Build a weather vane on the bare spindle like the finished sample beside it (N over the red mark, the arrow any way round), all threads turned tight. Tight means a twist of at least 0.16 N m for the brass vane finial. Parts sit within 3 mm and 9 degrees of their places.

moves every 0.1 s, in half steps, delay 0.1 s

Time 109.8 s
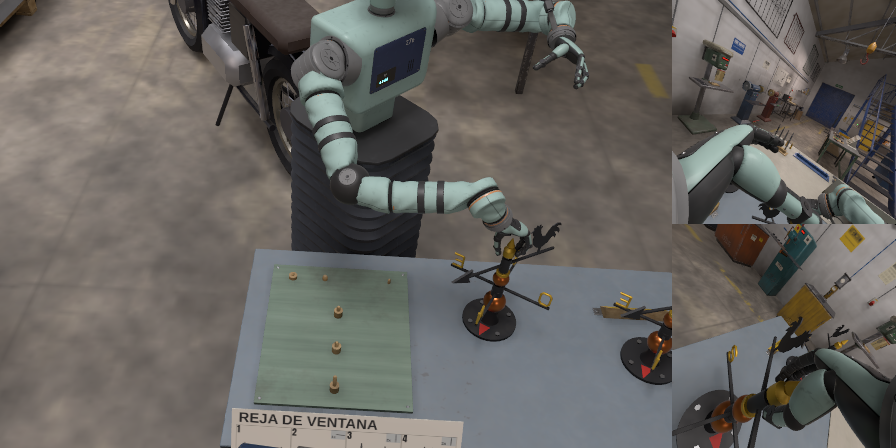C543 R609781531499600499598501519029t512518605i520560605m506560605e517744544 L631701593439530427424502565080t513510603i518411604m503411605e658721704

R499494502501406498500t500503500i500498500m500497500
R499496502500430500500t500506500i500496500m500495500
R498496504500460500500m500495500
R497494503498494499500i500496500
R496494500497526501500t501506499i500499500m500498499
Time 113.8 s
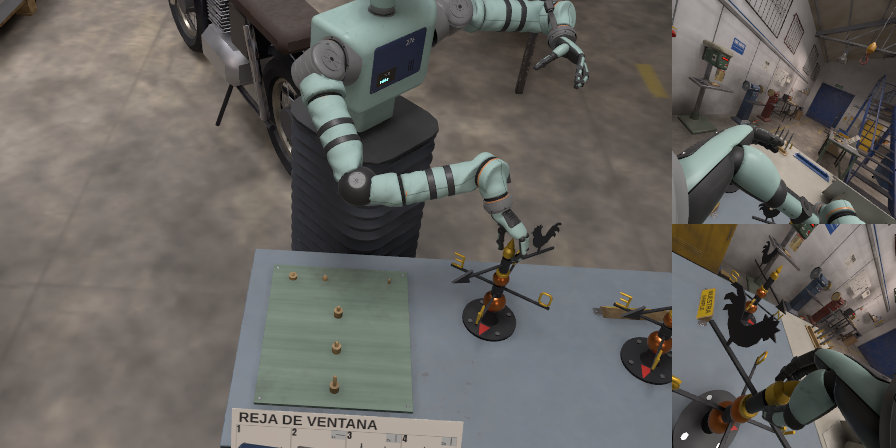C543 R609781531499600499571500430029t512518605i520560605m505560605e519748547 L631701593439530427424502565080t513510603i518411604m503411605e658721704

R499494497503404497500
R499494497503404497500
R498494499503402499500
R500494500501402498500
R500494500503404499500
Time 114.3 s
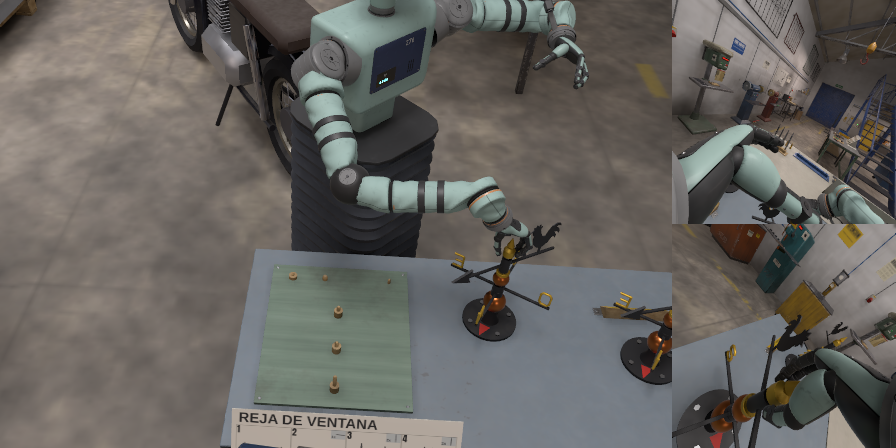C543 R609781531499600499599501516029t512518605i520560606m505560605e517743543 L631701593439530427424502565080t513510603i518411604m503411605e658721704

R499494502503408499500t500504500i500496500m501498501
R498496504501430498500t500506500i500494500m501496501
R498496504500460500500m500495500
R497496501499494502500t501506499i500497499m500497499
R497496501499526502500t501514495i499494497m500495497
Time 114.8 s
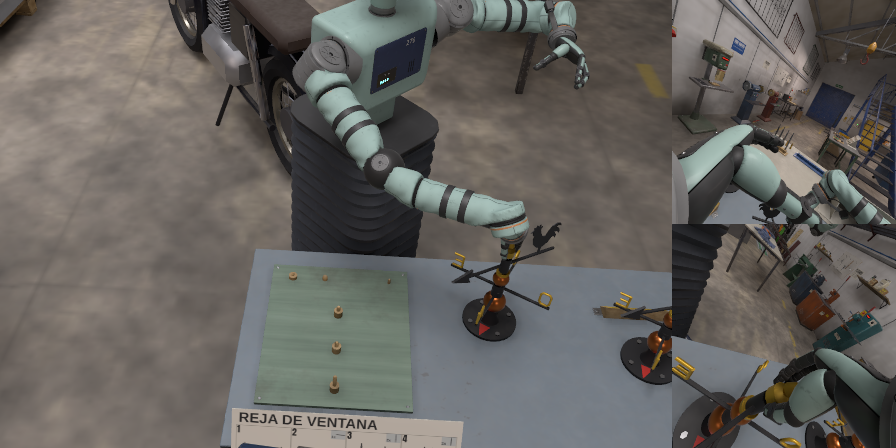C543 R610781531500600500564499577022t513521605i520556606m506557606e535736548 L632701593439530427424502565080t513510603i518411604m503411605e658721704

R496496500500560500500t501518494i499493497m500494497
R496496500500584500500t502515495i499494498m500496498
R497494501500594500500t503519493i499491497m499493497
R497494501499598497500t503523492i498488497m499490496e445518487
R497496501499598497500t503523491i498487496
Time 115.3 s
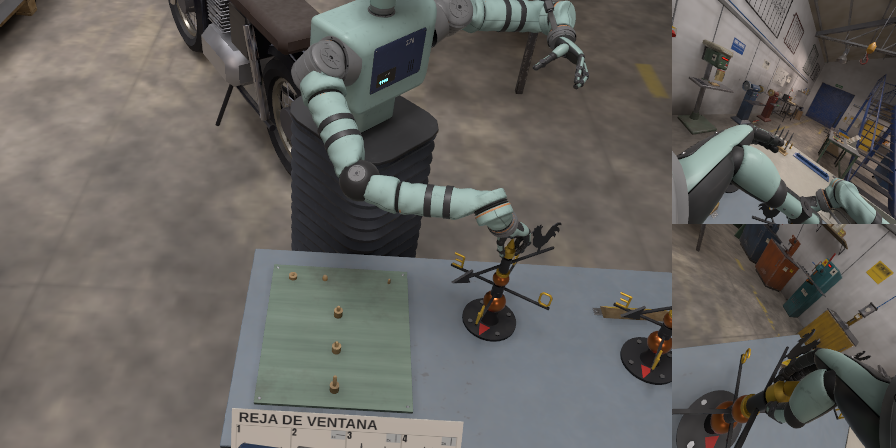C543 R609781530499600500596501528019t512524604i520555605m506556605e519742543 L631701593439530427424502565080t513510603i518411604m503411605e657721705

R499494502501598498500t503524491i498486496m500489496
R497496501500596500500t504523492
R497496501500596500500t504521492i498488496m500490496
R497496501500598500500t504518494i498490497m499492497
R498496499498598499500t503515496i498491498m499494498e560520532
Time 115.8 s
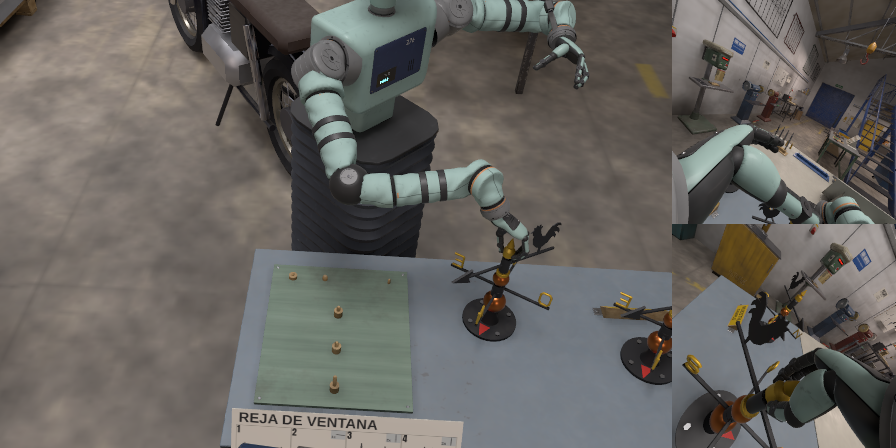C543 R609781531500600501580501440018t512524604i521555605m506555605e516745544 L631701593439530427424502565080t513510603i518411604m503411605e658721704

R498496499497598501500t502512496i498492498m499495498
R496494498499598502500t501511497i499493498m500496499
R496496498499598502500t501510497i499494498m500498499
R496496500499598502500
R496494500499598502500t502513497
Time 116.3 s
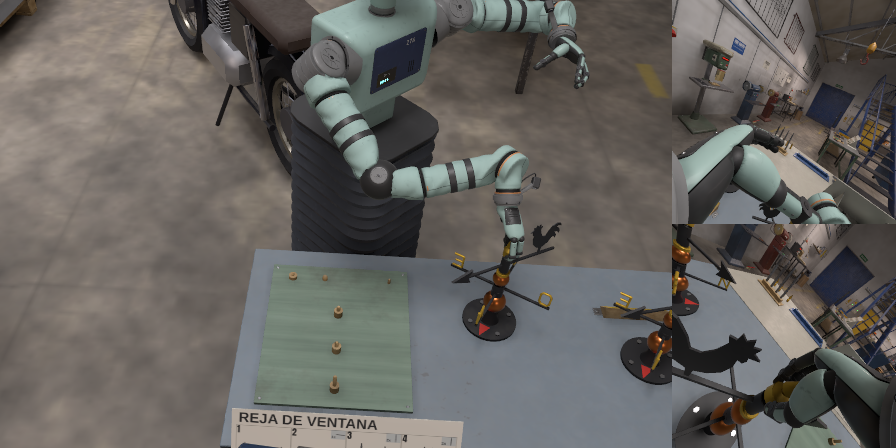C543 R610781530501600501498501400019t513522604i520554605m505554604e535750556 L632701593439530427424502565080t513510603i518411604m503411605e658721704

R496494500499594502500t501511498i499496499
R495494502498570504500t501504499i500499500m500499500
R495496502498542504500t501500500i500501500m500501500
R493496501499520502500t501499500i500501500m500501500
Rt501499500i500502500m500502500
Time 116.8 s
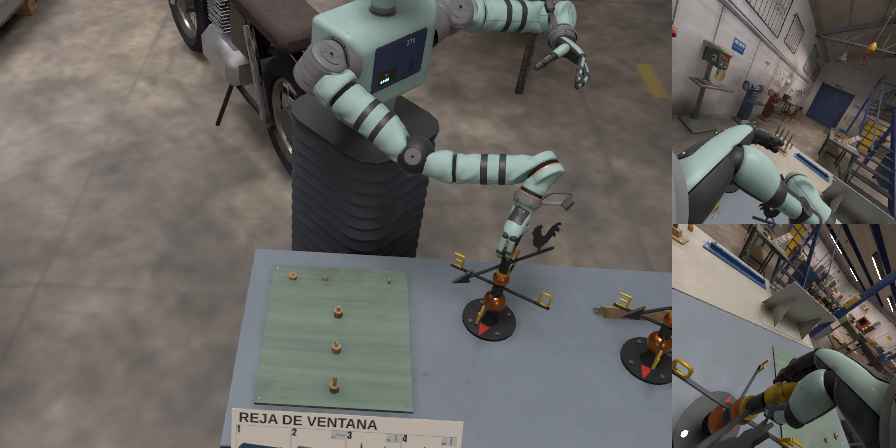C543 R610781530500600500432500427021t511521605i520555605m505555605e554742571 L632701593439530427424502565080t513510603i518411604m503411605e658721704

Rt501498500i500503500m500503500
Ri500503500
Rt501498499
R495498502501498498500i500502500
R495498502501484498500t500500499m500501501
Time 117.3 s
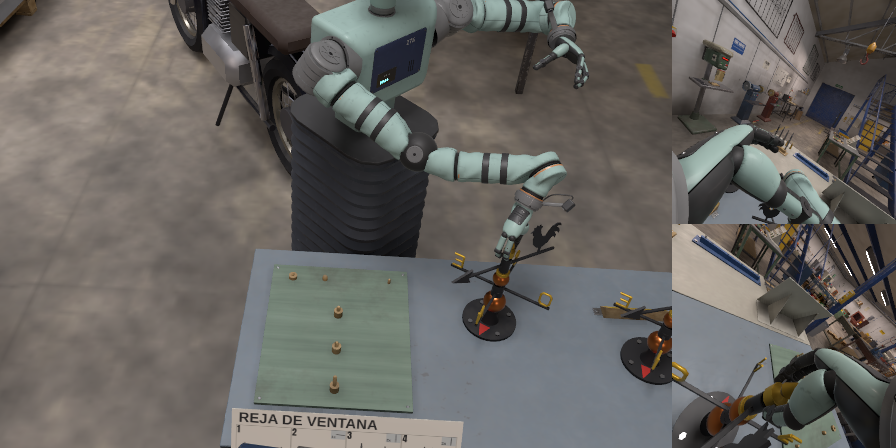C543 R609781530500600500430500428028t512518605i520558605m505558604e555742572 L631701593439530427424502565080t513510603i518411604m503411605e658721704

R496496500498466499500t500501500
R496494498498434499500i500501500m500501500
R496496500501406498500m500501500
R495500502502394501500
R495500502502392501500
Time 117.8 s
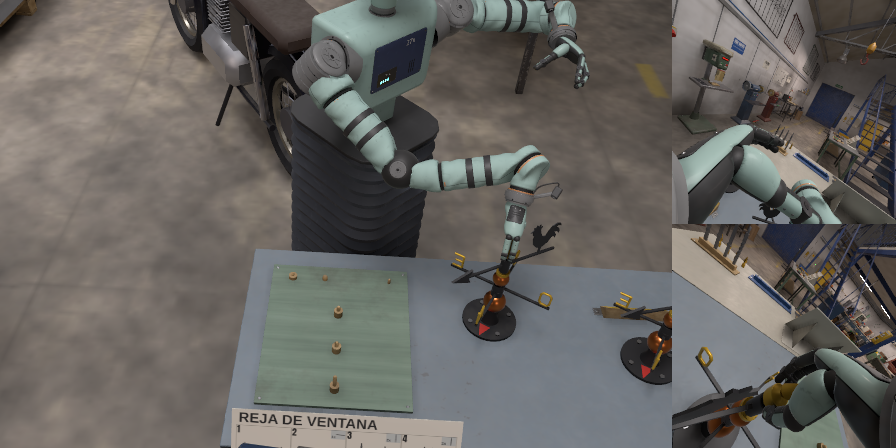C543 R610780530501600499472499404029t513518604i520560605m505559605e542752564 L632701593439530427424502565080t513510603i518411604m503411605e658721704

R497498501502392501500
R497498501503392499500
R497498501503392499500
R498496499501392498500
R498494499501390498500
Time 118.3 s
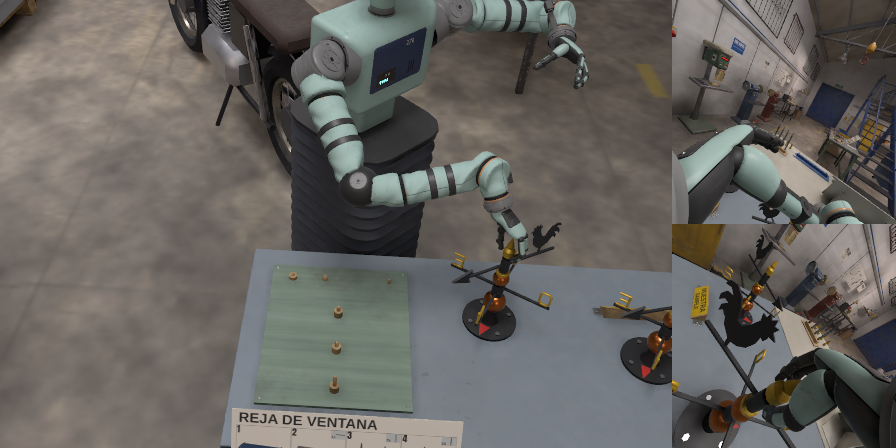C543 R609781531499600499568500427029t513518604i520560605m505560605e519749547 L631701593439530427424502565080t513510603i518411604m503411605e658721704

R499494497503392499500
R499494497503394497500
R499494497503392497500
R500494500503392499500
R501494503503398499500t500502500i500498500m500497500
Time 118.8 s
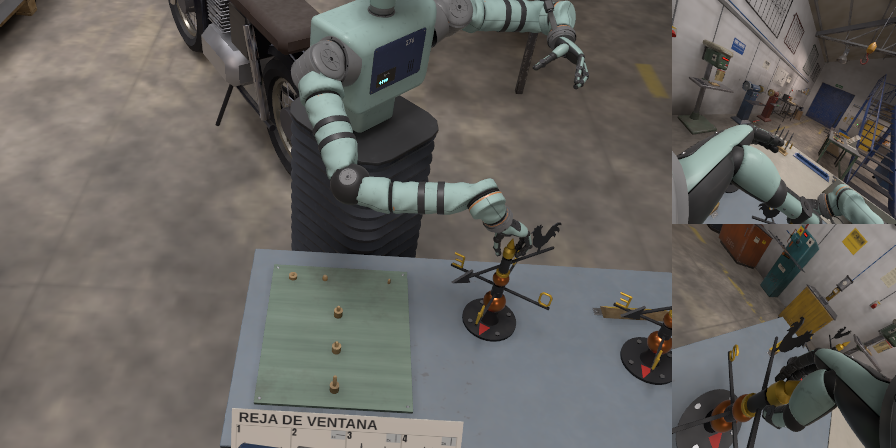C543 R609781530499600499598501522029t513518604i520560605m505560605e518744544 L631701593439530427424502565080t513510603i518411604m503411605e658721704

R501494503501422498500t500504500i500495500m500495500
R498494504501454498500
R497494503500494500500t500504500i500496500m500497500
R497496501499528502500t500503500i499500500
R496498498499566502500t501511497i499497499m500496498
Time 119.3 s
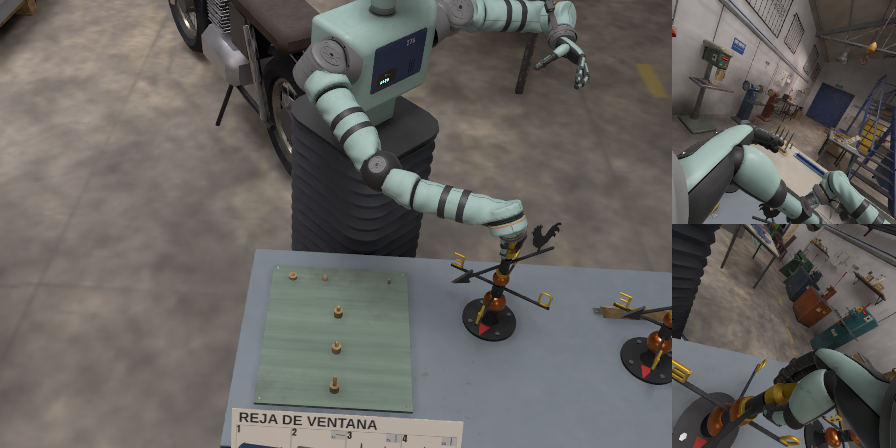C543 R610781531501600500570499571022t513520604i520555605m505556605e531738547 L632701593439530427424502565080t513510603i518411604m503411605e658721704

R496498498500596500500t501516495i499494498m500494497
R496496500501606498500t502516495i499492498m500492497
R496496500501608498500t502517494i499491497m500491496e452512491
R497498501501608498500t502519493i499490496m500489495
R497496501499608497500t502521492i498488496m499487494
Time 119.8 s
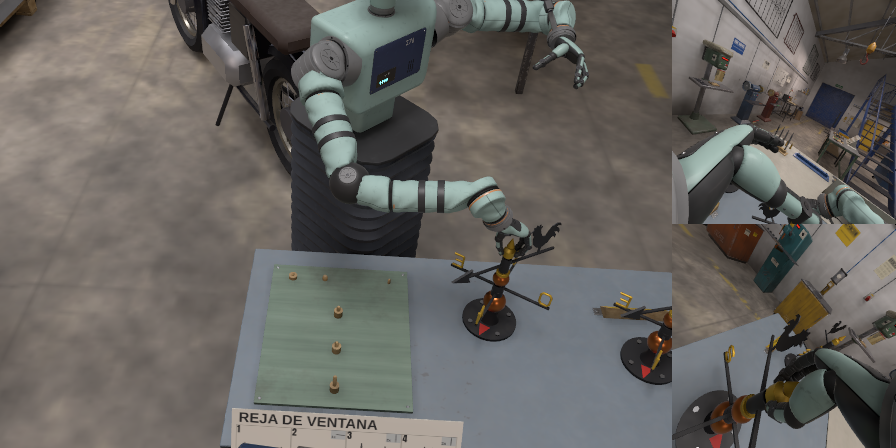C543 R609781531499600500600501495019t513524604i520555605m505556605e515743543 L631701593439530427424502565080t513510603i518411604m503411605e658721704

R497496501498608499500m499488495
R496496500500608500500
R496496500500610500500
R496496498498610499500t502519493
R496496500497608501500
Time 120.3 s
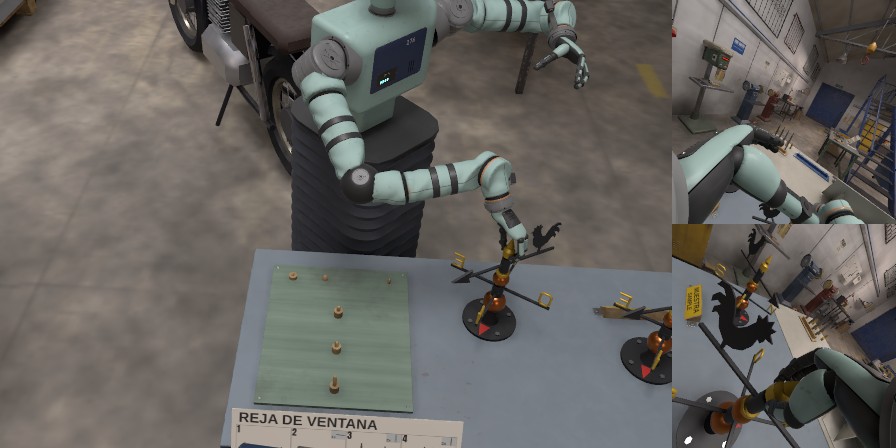C543 R610781531500600501546501411018t514525603i520555605m505555605e523747548 L632701593439530427424502565080t513510603i518411604m503411605e658721704

R494496500499608502500t501519493i499490497m500490496
R494494500499610502500
R494494500497604503500t500514496i499493498m500493498
R495494502497576503500t500506499i499498500m500498500
R494494504497546501500t501501500i500502500m500501500
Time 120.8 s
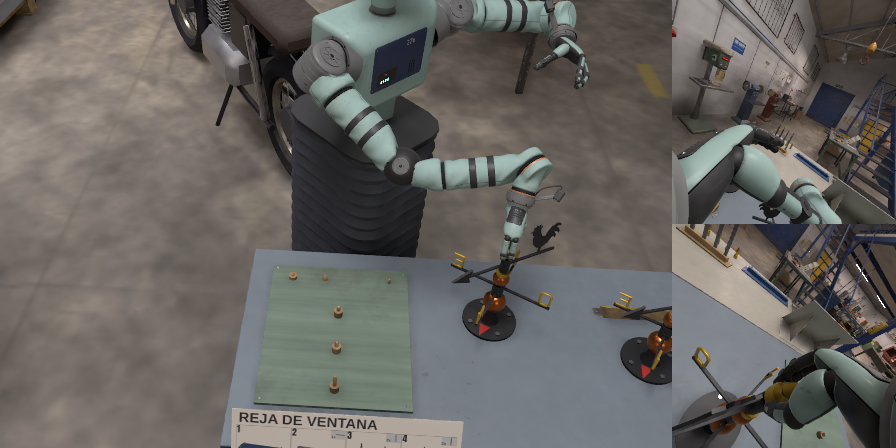C543 R610781530501600501448501415018t514523604i520553605m505554604e548747566 L632701593439530427424502565080t513510603i518411604m503411605e658721704

R492496503500522500500t501500500i500502500m500502500
Rt501499500i500503500
Ri500503500m499503500
Rt500499500
R497496501498498499500t500499499i500501500
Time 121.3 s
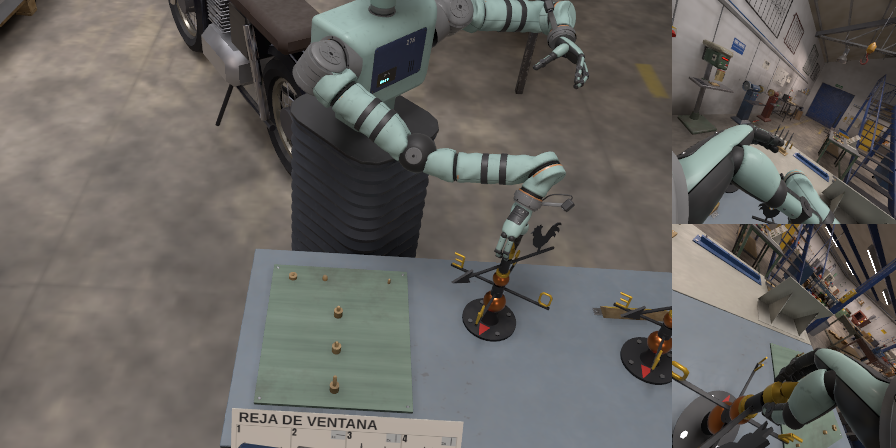C543 R609781531500600500431501428024t515520604i520558605m505557605e554743572 L631701593439530427424502565080t513510603i518411604m503411605e658721704

R498496499498486499500
R496496498500466500500
R496496498500434500500t499499500i500501500m501501500
R496496500500406500500t498499501
R495498502500394500500
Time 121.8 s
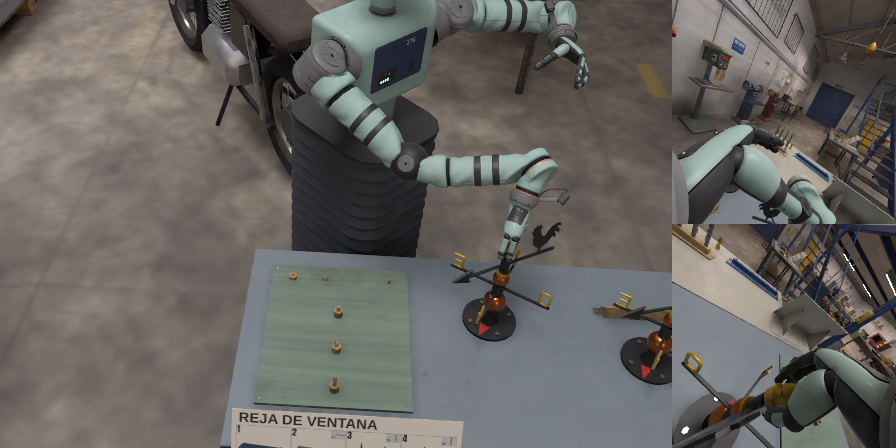C543 R610781530501600499453500411027t515519603i520559605m505559605e548749568 L632701593439530427424502565080t513510603i518411604m503411605e658721704

R495500502502392501500
R496500500502392501500
R497498501502392501500
R497496501503392499500
R498494499503392499500
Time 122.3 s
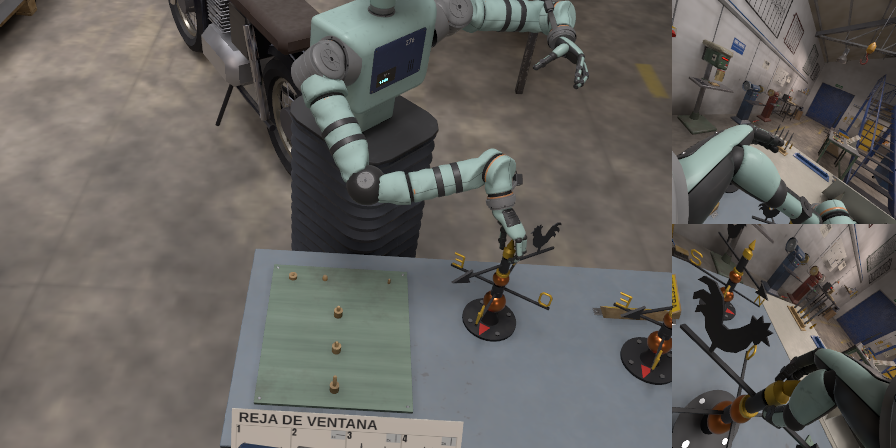C543 R609781531499600499552500414028t513518604i520560605m506560605e523750549 L631701593439530427424502565080t513510603i518411604m503411605e657721704

R498494499503392499500
R499494497503392499500
R499494497503392497500
R501494498503394497500
R500494500503392499500
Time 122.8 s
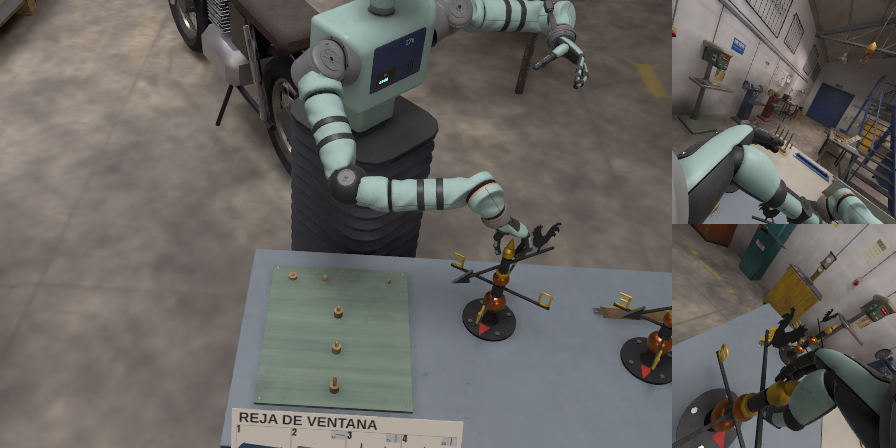C543 R609781531498600499600502501029t513518604i520560605m506560605e515744543 L631701593439530427424502565080t513510603i518411604m503411605e658721704

R499494502501396498500t500503500i500498500m500498500
R501494503501424498500t500505500i500496500m500495500
R498494504500456500500t500505500
R497494503500492500500t500501500i500501500m499500500
R497496501500528500500t500507498i500498500m500498499
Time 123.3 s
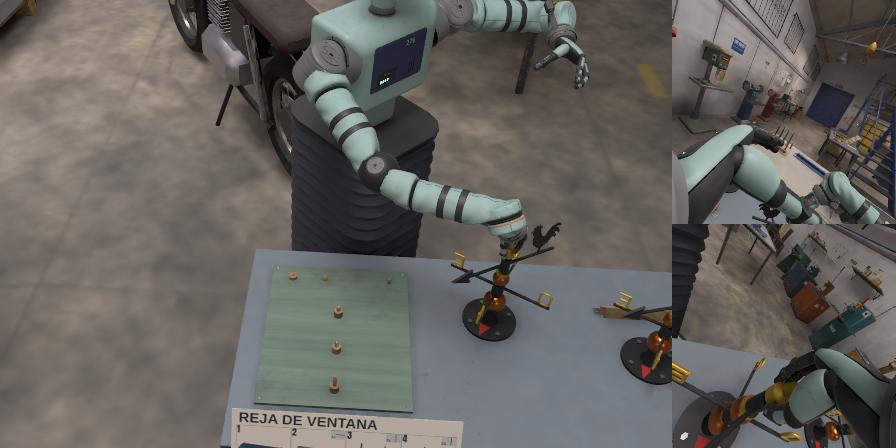C543 R610781531500600499569500572022t513521605i520556605m506556605e532738547 L632701593439530427424502565080t513510603i518411604m503411605e658721704

R496496498500566500500t501518494i499494498m500493497
R496496498500594500500t503527490i498488496m500489495
R495496502500606500500t504524491
R497496503501608498500t504524491i498487496m499488495
R498496504501608498500e478512500
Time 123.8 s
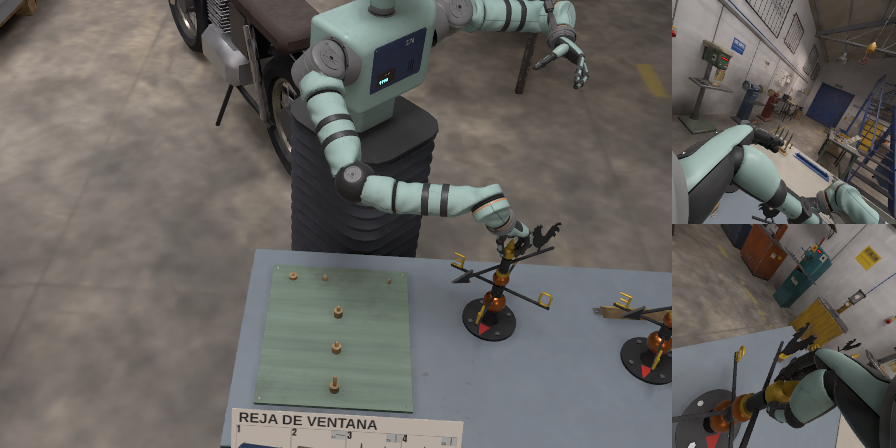C543 R609781530499600499599501515018t511525604i520556605m506556604e517742543 L631701593439530427424502565080t513510603i518411604m503411605e657721705

R498496504499608497500
R497496501499608497500t505522491
R497496501501608498500t505521492i499488497m500489496
R497496501500608500500t505520493i499489497m500490497
R498496499497610501500t504518494m500491497
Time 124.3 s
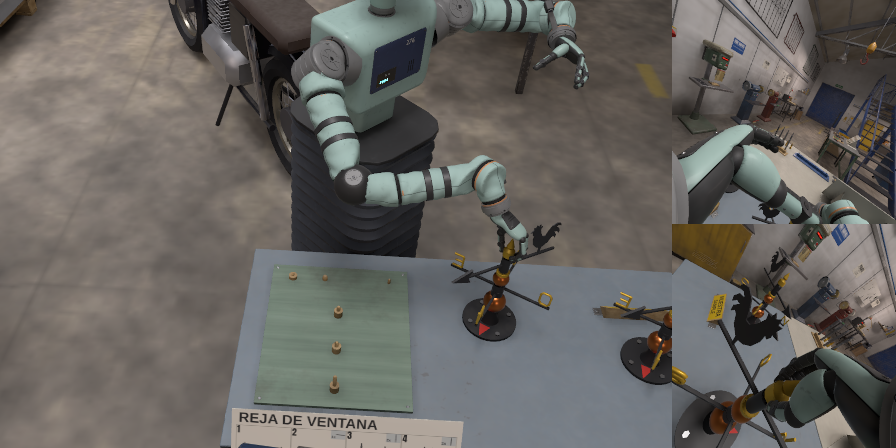C543 R609781531500600501564500423018t512525604i520556605m505555604e519746546 L631701593439530427424502565080t513510603i518411604m503411605e658721704

R498496499497610501500t503517494i498490497m500493497
R498496499497608501500t502515495i498493498m500495498
R498494499499608502500t502513496i498494498m500497498
R496494498499604502500t502510498i499496499m500498499
R496496500497578501500t502504500i500499500m500499500
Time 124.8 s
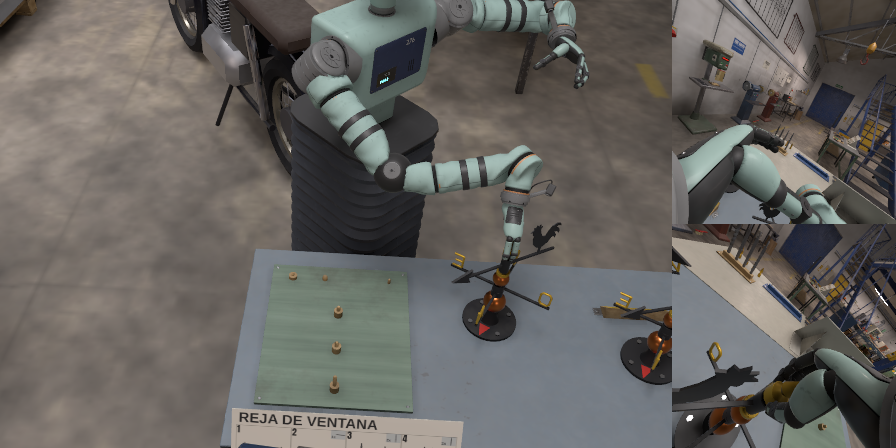C543 R609781531501600501465501406018t511523604i520555605m505554604e543749563 L632701593439530427424502565080t513510603i518411604m503411605e658721704

R495496502497548501500t502501500i501501500m500501500
R495496502497522501500t502500500i501502500
R495496502499506502500t502499500i500503500m500502500
Rt502498499i500503500m500502500
Rt501498499m500503500
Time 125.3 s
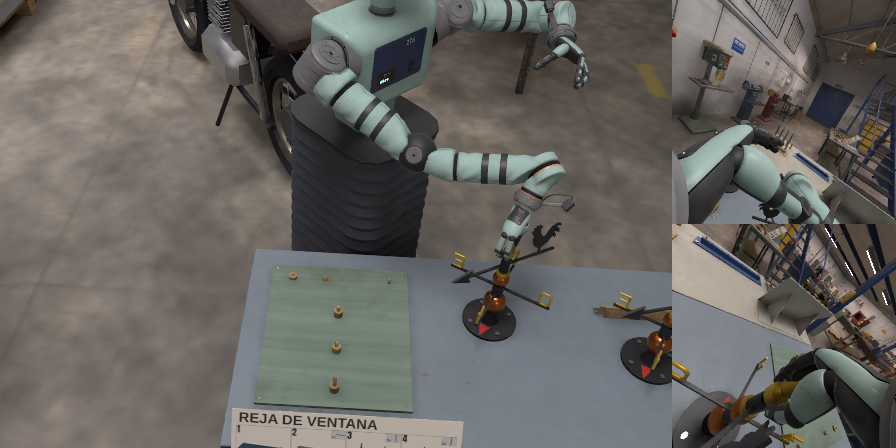C543 R609781531500600500430500428022t511521605i521557605m505555604e555743572 L631701593439530427424502565080t513510603i518411604m503411605e658721704

R496496500500498500500t501498499
R496496500500486500500
R496496500500468500500t500499500m500501500
R496496500500440500500m500502501
R494498500500416500500t500500501i499501501
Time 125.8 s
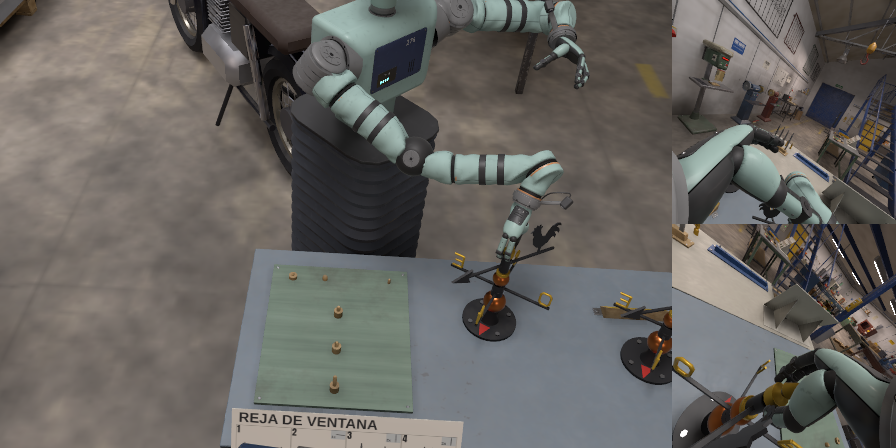C543 R610781530500600500440500420027t512519604i521559605m505558604e552746570 L632701593439530427424502565080t513510603i518411604m503411605e658721704

R493500501500404500500
R495500502502400501500
R497498501502400501500
R498496499503402499500
R498496499503402499500
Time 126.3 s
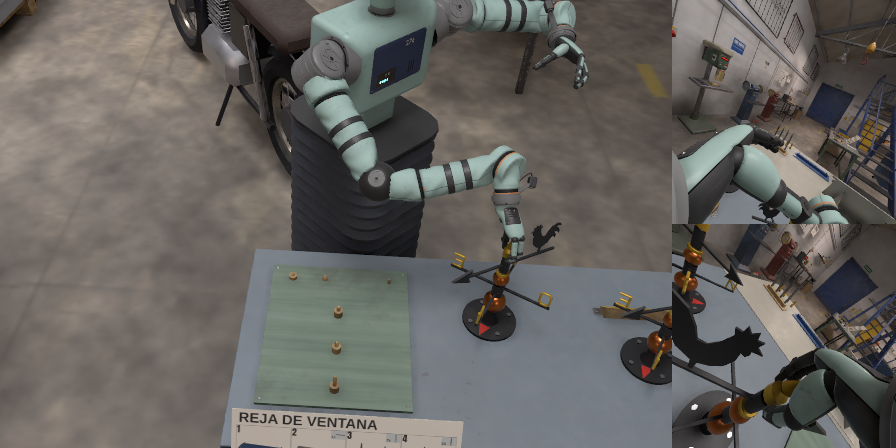C543 R609781530499600499524499403029t512519605i520560606m505560605e530751554 L631701593439530427424502565080t513510603i518411604m503411605e658721704

R498496499503400499500
R498496499503400499500
R498496499503402499500
R499494497503402499500
R499494497503402497500
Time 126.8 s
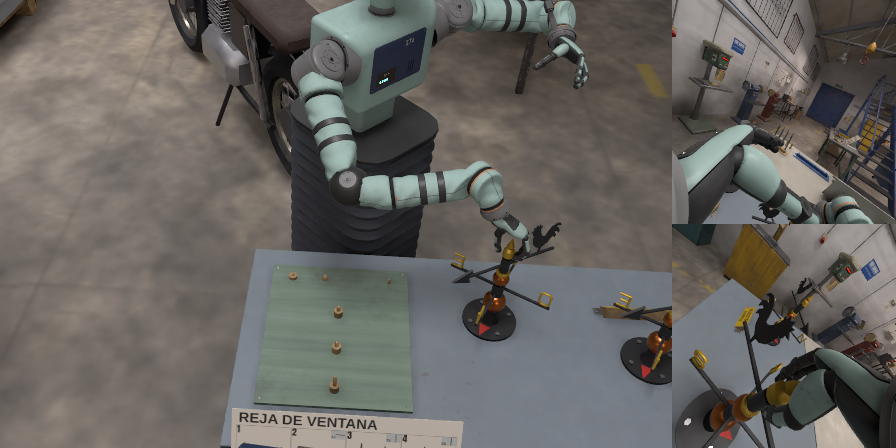C543 R609782531498600499593501463029t512519605i520560606m505560605e515746544 L631701593439530427424502565080t513510603i518411604m503411605e658721704

R498494499503402497500
R500494500503402499500
R502494501503402499500
R499494502501408498500t500503500i500495500m500497500
R499496502500430500500t500506500i500494500m500495500
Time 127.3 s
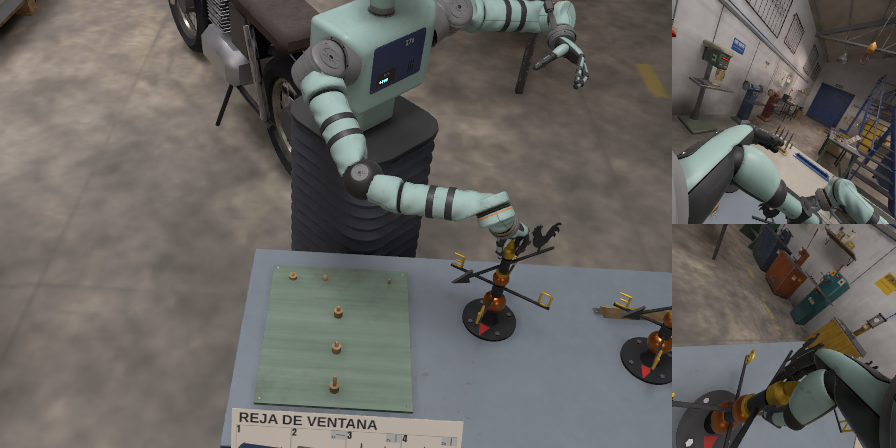C543 R609781530500600500584501554029t512519605i520560606m505560605e525741545 L631701592439530427424502565080t513510603i518411604m503411605e658721704

R498496504499460502500t500503499i500497499m500498499
R497494503499494502500t501511497i500494498m500495498
R496494500498526499500t502520494i499491497m500492497
R496496500498560499500t503526490i498488496m500489496
R496496500500586500500i498488496
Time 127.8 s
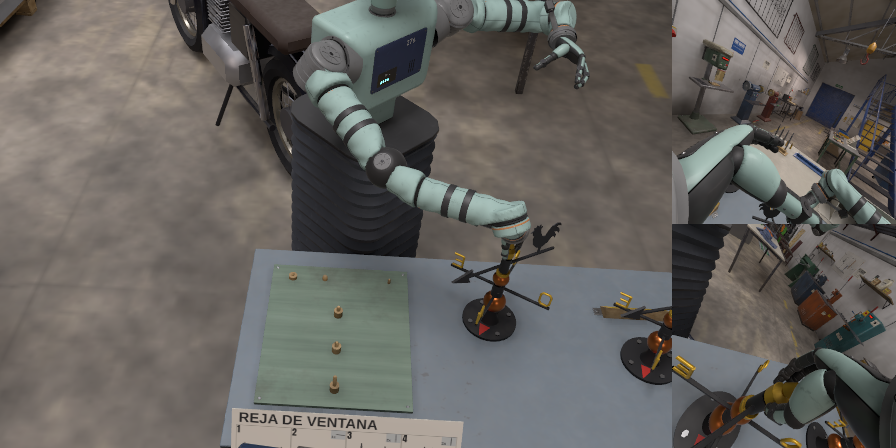C543 R610781530500600499568501573019t512523604i520555605m505555604e533737548 L632701593439530427424502565080t513510603i518411604m503411605e658721704

R496496500501596498500t504525491i498487496m500490496
R495496502501598498500t504523492
R497496503500598500500t504521492i498488496m499490496
R497498501500598500500t504517494i498490497m499492497e485510500
R497498501499598497500t503513496i499492498m500494498
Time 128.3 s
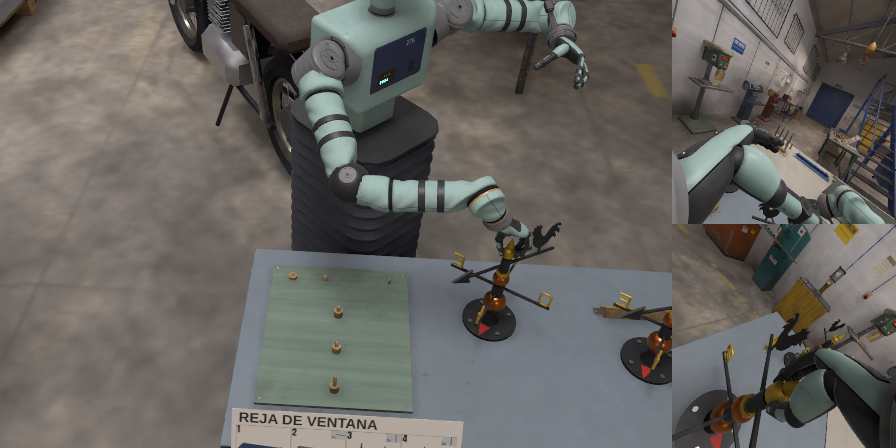C543 R609781530499600499600501494018t511525604i520555605m505555605e514742542 L631701593439530427424502565080t513510603i518411604m503411605e658721704

R497496501499600497500t503511497i499493498m500495498
R497496501500600500500t502510497i499493498
R498498499500600500500t502509498m500495499
R496496500497600501500t502511497i498491497m500495498
R496496500497600501500t502515495i498490497m500494498
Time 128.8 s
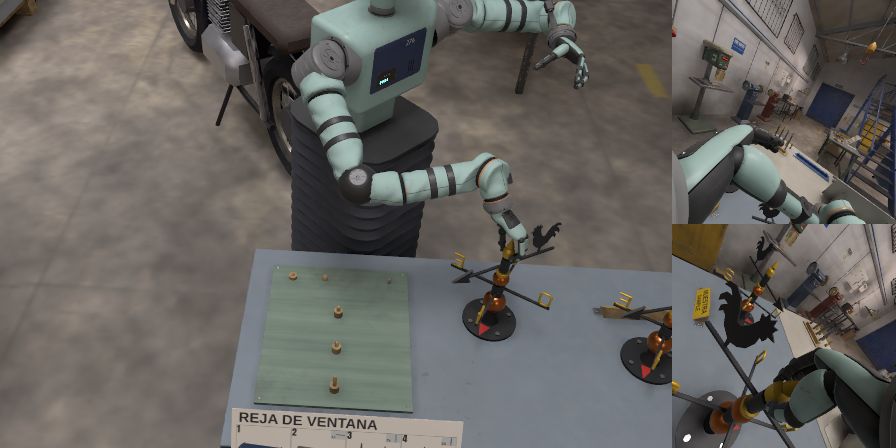C543 R609781530500600501553501415019t513524604i520555605m505555604e522747547 L631701593439530427424502565080t513510603i518411604m503411605e658721704

R496496498497600501500
R496496500497600501500t502516495
R496496500497600501500t502518495
R496494500499594502500t502513496i499493498m500496498
R496494500498570504500t501505499i500498500m500499500
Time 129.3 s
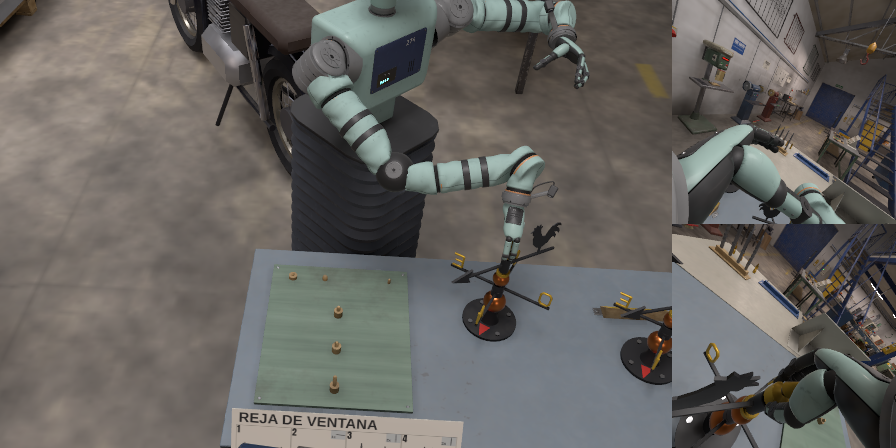C543 R610781530501600501462501408018t512523604i520554605m505553604e544749563 L632701593439530427424502565080t513510603i518411604m503411605e658721704

R493496501497542503500t501500500i500501500m500501500
R493496501497520501500t501499500i500502500m500501500
Rt501499500i500503500m500502500
Rt501499500i500503500m500503500
Rt501498500m500503500
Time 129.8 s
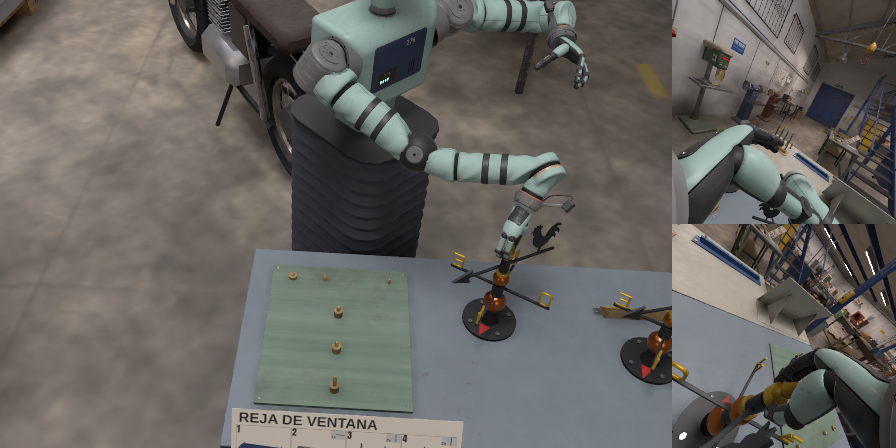C543 R609781530500600500430500428023t512520604i520556605m505555604e555742572 L631701593439530427424502565080t513510603i518411604m503411605e658721704

R497498501500498500500
R497496501501486498500t501499499i500501500
R496496500501470498500t501500500
R496496500501442498500i500501500m500501500
R496496500500416500500i500501500m500502500
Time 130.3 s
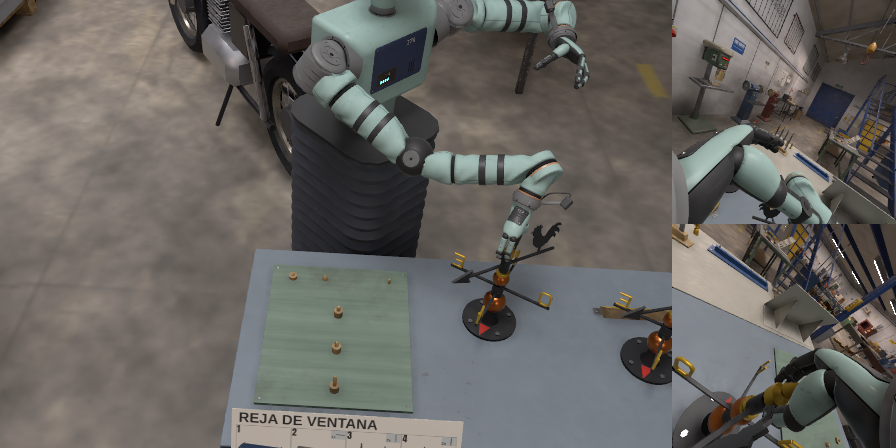C543 R610781530500600500439500421027t513518604i520559605m505558604e552746570 L632701593439530427424502565080t513510603i518411604m503411605e658721704

R495498502500406500500m500502501
R495500502502404501500i500501500
R496500500502404501500
R498498499503404499500
R497496501503402499500
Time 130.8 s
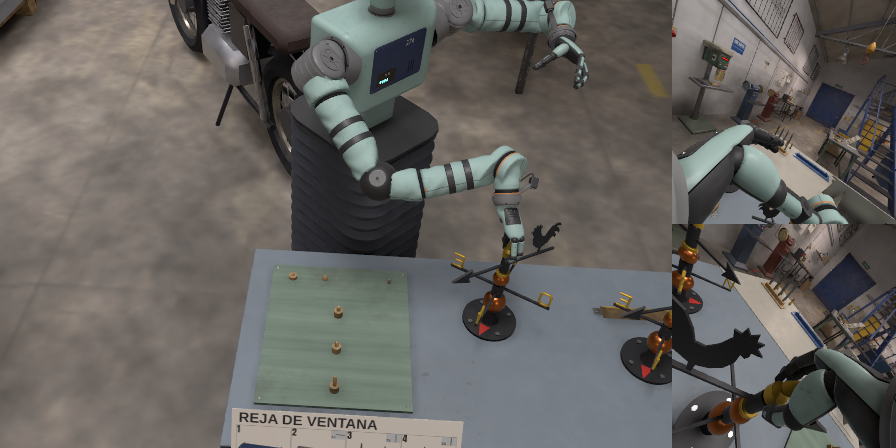C543 R609781530500600499521499402029t513519604i520560605m505560605e530752554 L631701593439530427424502565080t513510603i518411604m503411605e658721704

R497496501503402499500
R498496499501404498500
R498496499501404498500
R498494499503404499500
R499494497503404499500
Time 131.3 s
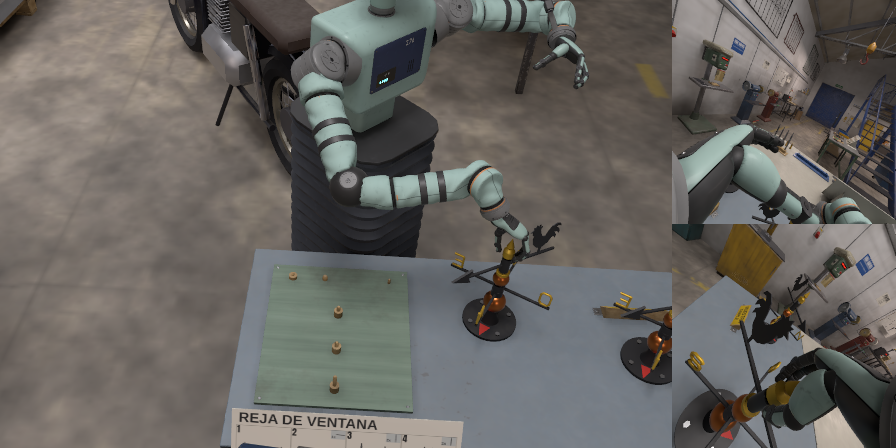C543 R609782531499600499591501459029t513519604i520560605m505560605e515747544 L631701593439530427424502565080t513510603i518411604m503411605e658721704

R499494497503404497500
R500494500503404497500
R500494500503404499500
R500494500500410500500t500503500i500498500m500497500
R498494504501432498500t500505500i500496500m500495500
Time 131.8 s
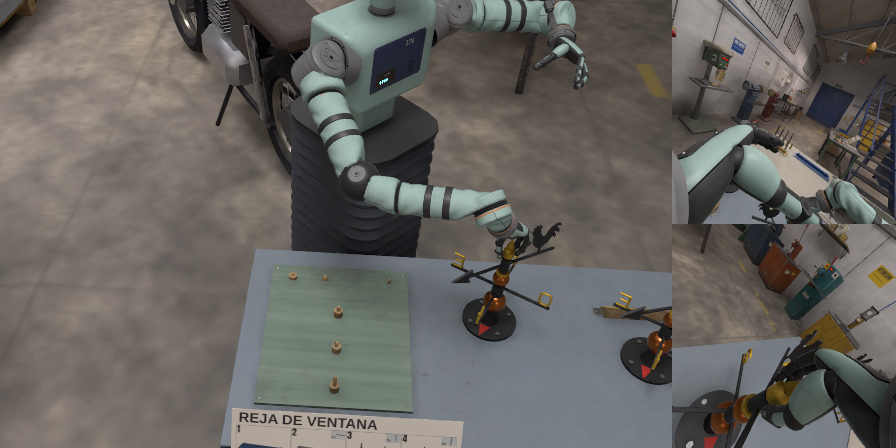C543 R609781530500600500588500548029t513519604i520560605m505560605e523741545 L631701592439530427424502565080t513510603i518411604m503411605e658721704

R498496504500460500500i500496500m500495500
R497496501499494502500t500501500i500501500m500499500
R497496501500524500500t500508498i499498499m500497498
R496496500500558500500t501518494i499493498m500493496
R496496500500584500500t502527490i499488497m500489495
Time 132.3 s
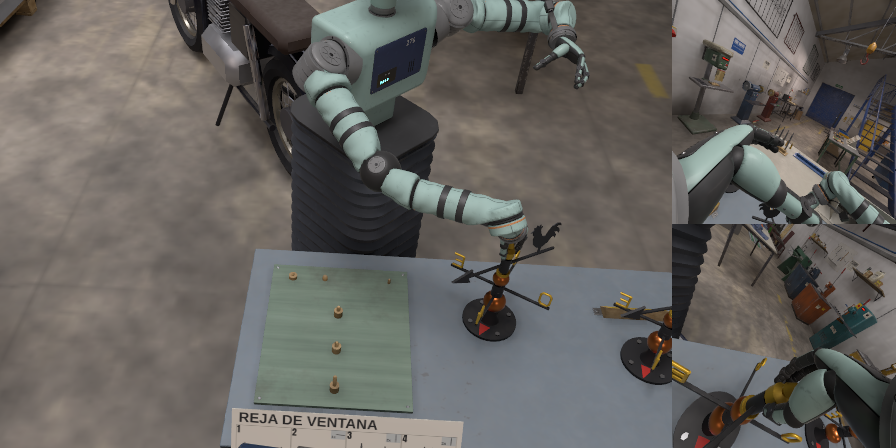C543 R610781530500600500573500568023t513521605i520557605m505556605e530738547 L631701593439530427424502565080t513510603i518411604m503411605e658721704

R497496501500594500500i499490497
R497496501501596498500t503524491i498489497m499487495
R497496501501596498500e467510495
R497496501501596498500
R498496499500596500500t503522492
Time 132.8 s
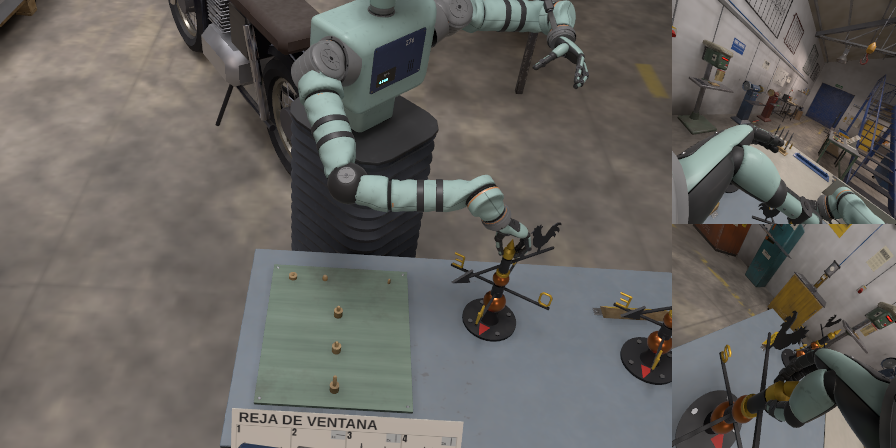C543 R609781531499600500599501488018t513525604i520555605m505556605e514743542 L631701593439530427424502565080t513510603i518411604m503411605e658721704

R498496499500596500500t502520493i499490497m500489496
R496496498498596499500t501518493i499491497
R496496498498596499500t500517495i499492498m500491497
R496496498500598500500t500515495i499493498
R496496500500598500500i499494498m499492497
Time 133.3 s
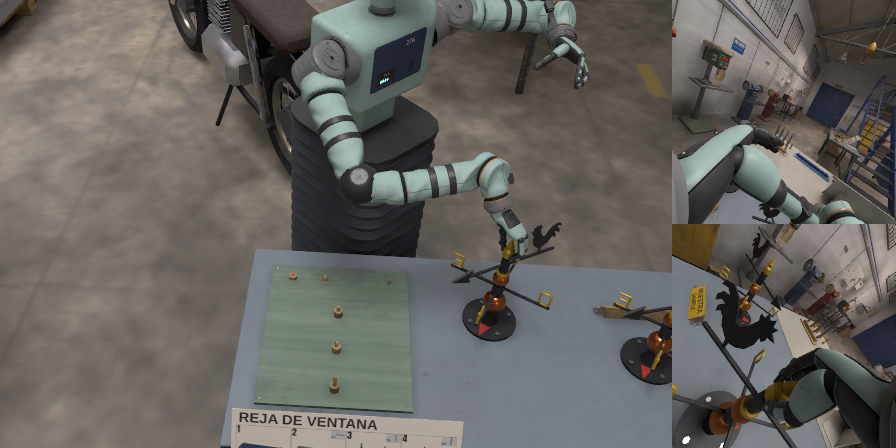C543 R610781531500600500551500414018t514524604i520555605m506555605e522747547 L632701593439530427424502565080t513510603i518411604m503411605e658721704

R494496500499596502500t499509497i499497499m499495498
R494496500497596501500t499511497
R494496500497596501500t500515496i499495499m500493498
R494496500497592501500t500514496m500495498
R493496501497568501500t500505499i500499500m500498500
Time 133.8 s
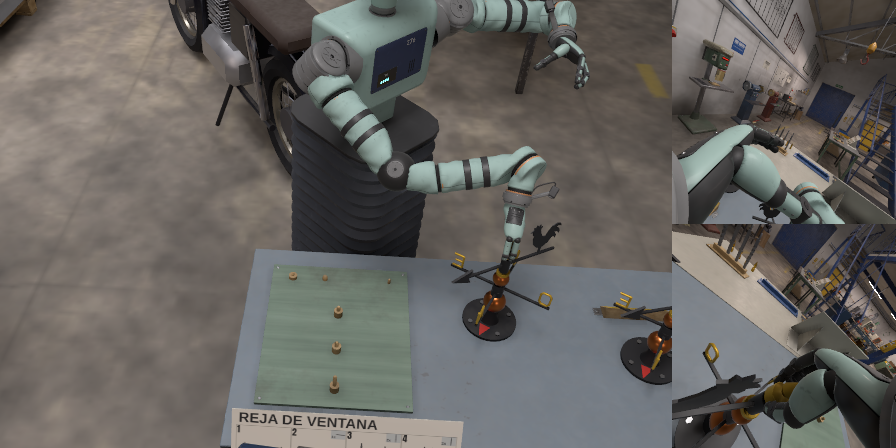C543 R610781530501600501461501408019t514522604i520554605m505554605e545748563 L632701593439530427424502565080t513510603i518411604m503411605e658721704

R493496501498540499500t501500500i500501500m500501500
R493496501498520499500t500499500i500502500m500502500
Rt500498500i500503500m500502500
Rt500498500i500503500m500503500
hold
